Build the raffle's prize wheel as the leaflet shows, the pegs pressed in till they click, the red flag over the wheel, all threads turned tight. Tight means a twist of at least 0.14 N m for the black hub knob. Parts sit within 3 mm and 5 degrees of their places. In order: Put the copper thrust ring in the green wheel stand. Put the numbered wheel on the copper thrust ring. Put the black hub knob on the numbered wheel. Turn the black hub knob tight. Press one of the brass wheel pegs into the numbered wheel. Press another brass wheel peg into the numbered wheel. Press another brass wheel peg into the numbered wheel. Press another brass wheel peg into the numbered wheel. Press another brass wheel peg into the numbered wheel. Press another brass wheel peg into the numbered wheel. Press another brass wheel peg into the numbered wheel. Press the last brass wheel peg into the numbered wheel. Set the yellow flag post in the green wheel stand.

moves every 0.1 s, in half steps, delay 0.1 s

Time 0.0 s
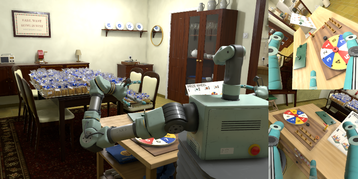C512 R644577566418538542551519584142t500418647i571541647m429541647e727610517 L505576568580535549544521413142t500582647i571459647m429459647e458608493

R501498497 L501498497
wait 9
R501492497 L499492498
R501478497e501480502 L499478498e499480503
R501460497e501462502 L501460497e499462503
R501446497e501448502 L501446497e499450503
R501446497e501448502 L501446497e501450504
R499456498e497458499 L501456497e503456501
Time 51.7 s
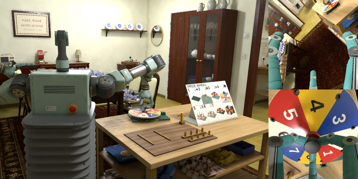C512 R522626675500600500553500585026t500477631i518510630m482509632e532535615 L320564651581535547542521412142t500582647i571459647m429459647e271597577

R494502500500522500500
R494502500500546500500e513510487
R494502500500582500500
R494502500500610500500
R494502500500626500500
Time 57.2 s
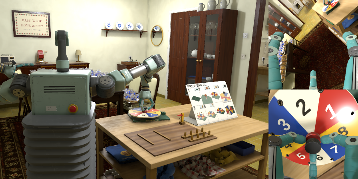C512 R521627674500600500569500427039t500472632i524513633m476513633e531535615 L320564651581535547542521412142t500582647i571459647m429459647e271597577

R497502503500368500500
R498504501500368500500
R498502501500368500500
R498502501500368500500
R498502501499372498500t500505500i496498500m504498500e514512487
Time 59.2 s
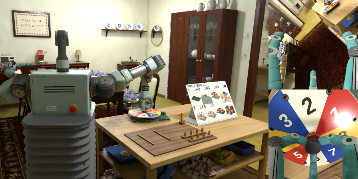C512 R521627674500600500564500423027t500477632i519510632m482511632e531535615 L320564651581535547542521412142t500582647i571459647m429459647e271597577

R499500503500632500500
R499500503500632500500
R499500503499632498500
R499500503499632498500e508502491
R499500503500632500500
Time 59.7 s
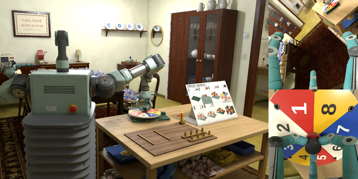C512 R521627674500600500467500406027t500477631i518510632m482511632e531534616 L320564651581535547542521412142t500582647i571459647m429459647e271597577

R498502501500634500500
R498500501500634500500
R499500503500632500500
R499500503500632500500
R498500501500632500500e508502491
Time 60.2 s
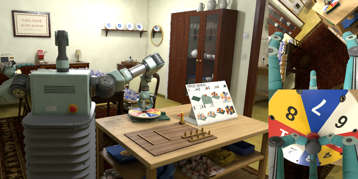C512 R521627675500600500400500491027t500478631i519510632m482511632e530533616 L320564651581535547542521412142t500582647i571459647m429459647e271597577

R498502501500632500500
R498502501500632500500
R498500501500628500500t500505497i491496495m509495495
R498500501500610500500t500502499i497499498m503498498
R498500501500582500500t500499500i501500500m499500500
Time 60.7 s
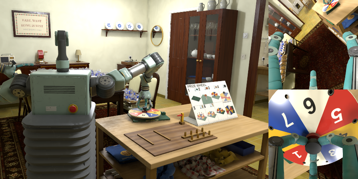C512 R521627675500600500433500574027t500478631i519510632m482511632e529532617 L320564651581535547542521412142t500582647i571459647m429459647e271597577

R498502501500548500500t500498500i501501500m498501500
Rt500497500i502501500m497501500
R499502503t500496500i502502500
Rt500498500m498501500
hold
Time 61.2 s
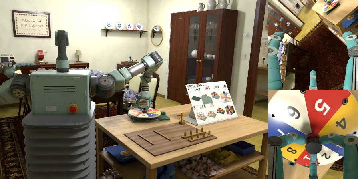C512 R521627674500600500466500594034t500474632i522511632m479512632e528531617 L320564651581535547542521412142t500582647i571459647m429459647e271597577

R496502501500496500500i501501500m498501500
R496502501500478500500t500500501i501501500
R498502501500454500500i501501500
R499502503500418500500i501501500
R499502503498392501500e518516485
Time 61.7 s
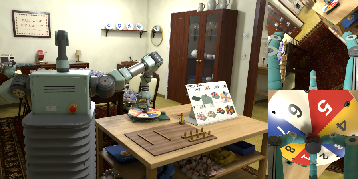C512 R521627674500600500454500589038t500473632i523513632m477514633e528531617 L320564651581535547542521412142t500582647i571459647m429459647e271597577

R497502503498374501500
R498504501500370500500
R498502501500368500500
R496502501499368498500
R497502503499368498500
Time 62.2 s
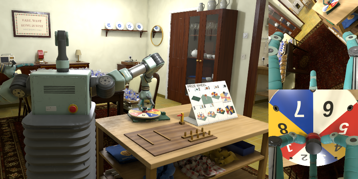C512 R521627674500600500401500516038t500473633i524514632m477514633e530533616 L320564651581535547542521412142t500582647i571459647m429459647e271597577

R497502503500368500500e516514486
R499502503500368500500
R498502501500368500500
R498502501500368500500
R498502501500368500500
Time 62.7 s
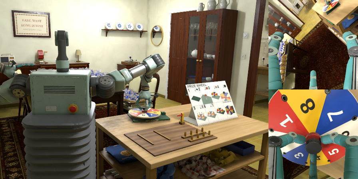C512 R521627675500600500436500423038t500473633i524514632m477514633e531534616 L320564651581535547542521412142t500582647i571459647m429459647e271597577

R499502503500368500500
R499502503500368500500
R497502503500368500500e514512487
R496502501500368500500
R498502501500368500500
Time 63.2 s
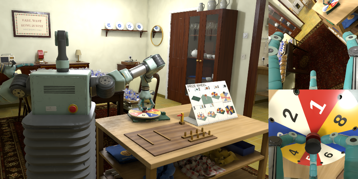C512 R521627675500600500533500406038t500473633i524514632m477514633e531535616 L320564651581535547542521412142t500582647i571459647m429459647e271597577

R498502501500368500500
R499502503500368500500
R499502503500368500500
R499502503500368500500e514512487
R498502501500368500500
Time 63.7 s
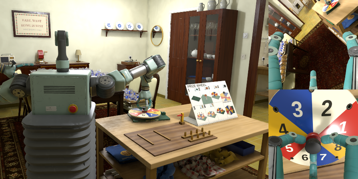C512 R521627675500600500598500481038t500473633i524514632m477514633e531535615 L320564651581535547542521412142t500582647i571459647m429459647e271597577

R498502501500368500500
R496502501500370500500t500505500i497498500m503498500
R497502503500390500500i496498500m504497500
R497502503499422498500t500505500i496498500m504497500
R499502503499476498500t500503500i496498500m504498500
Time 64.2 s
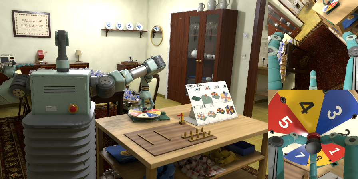C512 R521627674500600500569500572033t500477633i522512632m479512633e532536615 L320564651581535547542521412142t500582647i571459647m429459647e271597577

R498502501500526500500t500498500i500499500m501500500
R498502501500576500500t500501498i496497497m505498497e513508487
R498504501500608500500t500506496i491495494m509494494
R496504501500626500500t500506496
R496502501500632500500t500506497i491495495m508494495
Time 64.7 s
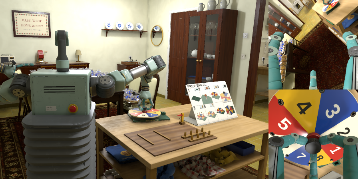C512 R521627674500600500584500554028t500478632i520511632m482512632e532536615 L320564651581535547542521412142t500582647i571459647m429459647e271597577

R496500501500632500500t500506497i490495495m509493494
R497500503500632500500t500507496i489494493m510493493e509504489
R497500503500632500500i489494494
R497500503500632500500
R497500503499632498500
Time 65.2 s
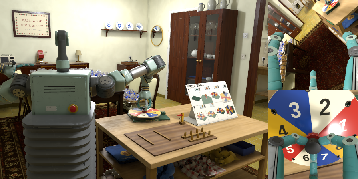C512 R521628674500600500590500456027t500478631i518510631m482511631e532536615 L320564651581535547542521412142t500582647i571459647m429459647e271597577

R497500503499632498500e509502489
R499500503499634498500
R499502503502634499500
R499502503500632500500
R499500503500632500500
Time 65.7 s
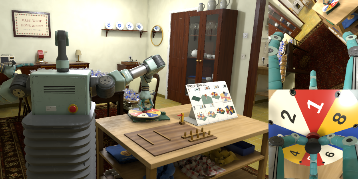C512 R521628674500600500497500400026t500478631i518511631m482511632e531535616 L320564651581535547542521412142t500582647i571459647m429459647e271597577

R499500503500632500500
R499502503500632500500e508502491
R499502503500632500500
R499500503500632500500
R499500503500634500500e506498492
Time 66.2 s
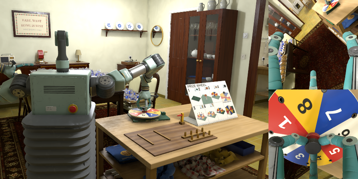C512 R521628674500600500418500443026t500478631i518511631m482511632e531534616 L320564651581535547542521412142t500582647i571459647m429459647e271597577

R499502503500634500500
R499502503500632500500
R500500500500632500500e508500491
R498500501500632500500
R498502501500628500500t500505497i492495495m508494495
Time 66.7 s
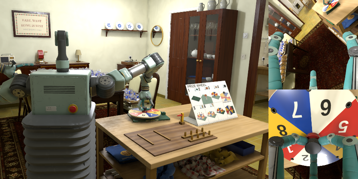C512 R521628675500600500409500542027t500478631i518511632m482512632e529533617 L320564651581535547542521412142t500582647i571459647m429459647e271597577

R498502501498608501500t500502499i497498498m503498498
R498500501498582501500t500499500i500501500m499500500
R498502501500548500500t500498500i501501500m498501500
R498502501500522500500t500497500i502502500m497501500
Rt500497500i503502500m497501500
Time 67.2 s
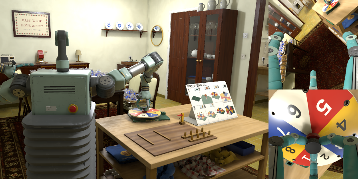C512 R521628675500600500464500593030t500477632i520511632m481513632e528531618 L320564651581535547542521412142t500582647i571459647m429459647e271597577

hold
hold
R499502503500478500500t500499500m499500500
R499502503500452500500i501500500m498500500
R498502501500416500500t500499500e519514483
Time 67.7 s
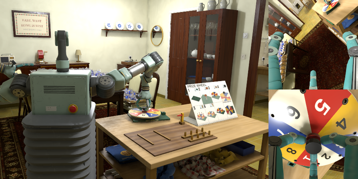C512 R521628674500600500459500591037t500473632i523513632m478514632e528531617 L320564651581535547542521412142t500582647i571459647m429459647e271597577

R496502501500390500500t500499501
R496502501500374500500
R497502503499368498500
R497502503499368498500
R496502501500368500500
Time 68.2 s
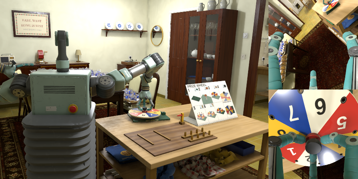C512 R521628674500600500407500536039t500472633i523513632m476514632e530533617 L320564651581535547542521412142t500582647i571459647m429459647e271597577

R498502501500368500500e518512483
R498502501500368500500
R499502503500368500500
R499502503500368500500
R499502503500368500500
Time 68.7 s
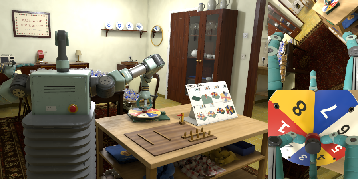C512 R521628674500600500422500438039t500472633i523513632m476514632e530534616 L320564651581535547542521412142t500582647i571459647m429459647e271597577

R498502501500368500500e516514486
R498502501500368500500
R498502501500368500500
R497502503500368500500
R497502503500368500500
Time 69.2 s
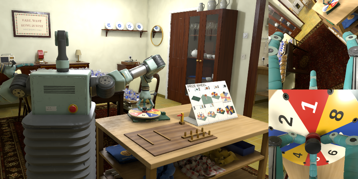C512 R521628674500600500514500401039t500472633i523513632m476514632e531535616 L320564651581535547542521412142t500582647i571459647m429459647e271597577

R497502503500368500500
R498502501500368500500
R498502501500368500500e516512484
R498502501500368500500
R499502503500368500500
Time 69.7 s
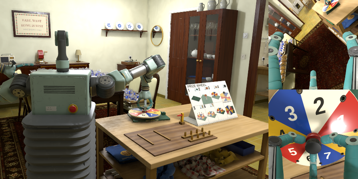C512 R521627674500600500592500461039t500472633i523513632m476514632e532536616 L320564651581535547542521412142t500582647i571459647m429459647e271597577

R499502503500368500500
R499502503500368500500
R497502503500372500500t500505500i497498500m503498500
R497502503500392500500t500506500i496498500m504498500
R496502501500422500500
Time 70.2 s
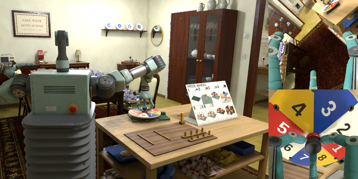C512 R521628674500600500581500559037t500473633i523513632m477513632e532536615 L320564651581535547542521412142t500582647i571459647m429459647e271597577

R498502501500474500500t500499500i496498500m504498500e514508485
R499502503500526500500i496498500m501499500
R499502503500576500500t500500499i498499499m502499499
R499502503500608500500t500505497i494497496m506496496
R498502501500626500500i493497496m507496496e511504488
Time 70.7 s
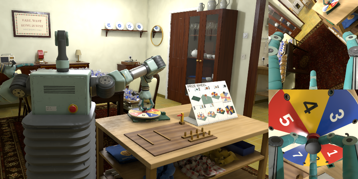C512 R521628675500600500578500562030t500476632i519510632m480512632e532536615 L320564651581535547542521412142t500582647i571459647m429459647e271597577

R498502501500632500500t500506498i492497496m507496496
R498502501500632500500t500506497i491497495m508495495
R498502501500632500500i490496494m509494494
R498502501500632500500t500507496i489496493m510493493e509504489
R498502501500632500500t500508496i488495493m511493493
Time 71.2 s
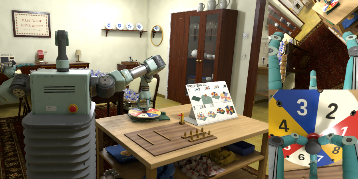C512 R521628675500600500597500475027t500477632i519509632m482511631e532536615 L320564651581535547542521412142t500582647i571459647m429459647e271597577

R498500501500632500500
R498500501500634500500
R496500501499634498500e508502491
R496500501499632498500
R496500501500632500500
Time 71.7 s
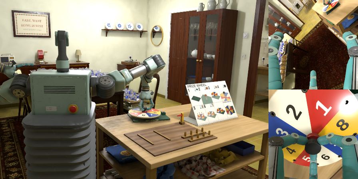C512 R521628674500600500527500404027t500478632i518508631m482511631e531535615 L320564651581535547542521412142t500582647i571459647m429459647e271597577

R496502501500632500500i488497494m510493494
R497502503500632500500
R497500503500632500500
R499500503500632500500e509504490
R499502503500632500500
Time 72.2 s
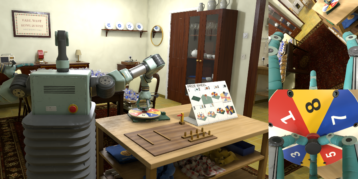C512 R521628674500600500431500427027t500478632i518509631m482511631e530534616 L320564651581535547542521412142t500582647i571459647m429459647e271597577

R497502503500634500500
R497502503500634500500
R497502503500632500500
R499502503500632500500e508502491
R499502503500632500500
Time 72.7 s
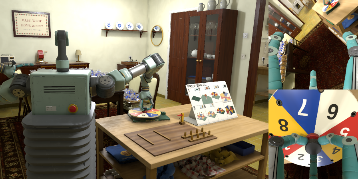C512 R521628674500600500403500523027t500478632i518509632m482511632e530533617 L320564651581535547542521412142t500582647i571459647m429459647e271597577

R499502503500628500500t500505497i491497495m508494495
R499500503500608500500t500502499i497499499m503498499
R499502503500582500500t500499500i501500500m499500500
R499502503500548500500t500498500i501501500m498501500
Rt500497500i502502500m497501500
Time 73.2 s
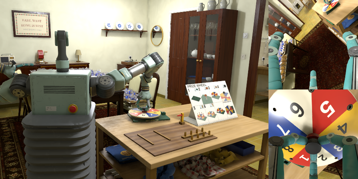C512 R521628674500600500457500590029t500477632i520509632m481512632e529532617 L320564651581535547542521412142t500582647i571459647m429459647e271597577

Rt500497500i502502500m497502500
Ri502502500m498501500
hold
R498502501500496500500t500499500i501502500m499500500
R498502501500478500500
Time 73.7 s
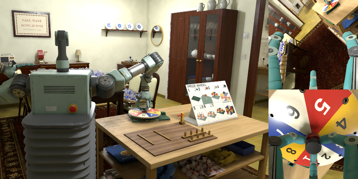C512 R521628675500600500466500594036t500474632i523511632m478514632e529532617 L320564651581535547542521412142t500582647i571459647m429459647e271597577

R498502501500454500500m499500500
R496502501499420498500i501501500
R496502501499392498500
R497502503497374499500e516514486
R499502503498368501500
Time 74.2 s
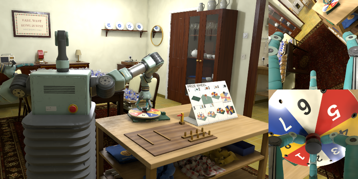C512 R521628674500600500429500570038t500473632i524513632m477514632e529532617 L320564651581535547542521412142t500582647i571459647m429459647e271597577

R499502503500368500500
R498502501500368500500
R496502501500368500500
R496502501500368500500
R499502503500368500500
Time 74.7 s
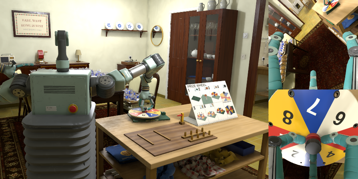C512 R521628674500600500403500475038t500473632i524513632m477514632e530534616 L320564651581535547542521412142t500582647i571459647m429459647e271597577

R499502503500368500500e514512487
R499502503500368500500
R498502501500368500500
R498502501500368500500
R496502501500368500500
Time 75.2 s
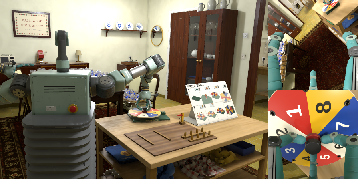C512 R521628674500600500472500404038t500473632i524513632m477514632e531535616 L320564651581535547542521412142t500582647i571459647m429459647e271597577

R497502503502368499500e514510487
R497502503502368499500
R499502503500368500500
R498502501499368498500
R499502503499368498500e513510487
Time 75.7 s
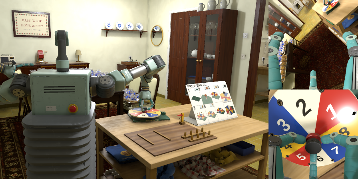C512 R521628674500600500569500427038t500473632i524513632m477514632e532536615 L320564651581535547542521412142t500582647i571459647m429459647e271597577

R499502503500368500500
R498502501500368500500
R498502501500368500500
R498502501500368500500
R497502503500372500500t500504500i496498500m503498500
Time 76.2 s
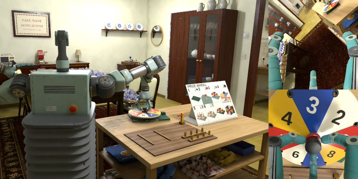C512 R521628674500600500598500522038t500473632i524513632m477514632e532536615 L320564651581535547542521412142t500582647i571459647m429459647e271597577

R497502503500392500500t500505500m504498500
R497502503499420498500i496498500m504498500e511508488
R498502501499472498500t500503500i496498500m504498500
R498502501500524500500t500498500i499500500m500500501
R498502501500574500500t500501499i496497498m504497498
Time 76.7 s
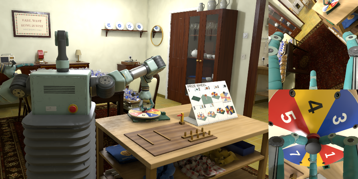C512 R521628675500600500558500582030t500477632i520512633m480512633e532537615 L320564651581535547542521412142t500582647i571459647m429459647e271597577

R498504501500604500500t500505497i491494494m509494494
R498502501498620501500t500507496i489494492m511493492
R496502501500626500500t500507496i488494492m511493492e509506490
R496500501500628500500i489494494m510493494
R496500501500628500500m509493494
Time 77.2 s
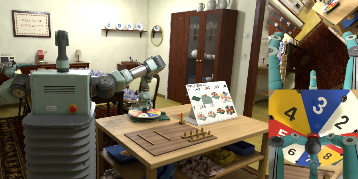C512 R521628674500600500598500520027t500478631i519510631m483512631e532536615 L320564651581535547542521412142t500582647i571459647m429459647e271597577

R497500503500628500500
R497500503500628500500
R497500503500626500500e509502489
R497500503500626500500
R497502503499626498500
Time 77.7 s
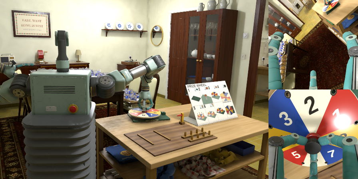C512 R521628674500600500570500428027t500478631i518510632m482511631e532536616 L320564651581535547542521412142t500582647i571459647m429459647e271597577

R497500503499628498500e508502491
R497500503499628498500
R499502503500628500500
R499502503500626500500
R499502503500626500500
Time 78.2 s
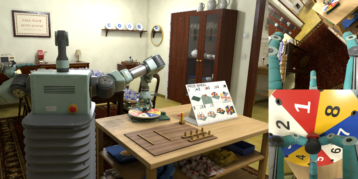C512 R521628674500600500477500403027t500478631i518510632m482511631e531535616 L320564651581535547542521412142t500582647i571459647m429459647e271597577

R499502503500626500500e508502491
R499502503500628500500
R499502503499628498500
R499502503499628498500
R501502502500626500500e508502491
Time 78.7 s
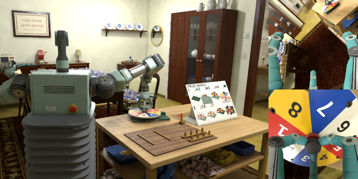C512 R521628674500600500406500466026t500478631i518510632m482511631e530534616 L320564651581535547542521412142t500582647i571459647m429459647e271597577

R501500502500626500500
R501502502500626500500
R500502500500624500500
R500502500500606500500e511502488
R498502501500580500500i488497493m507490494
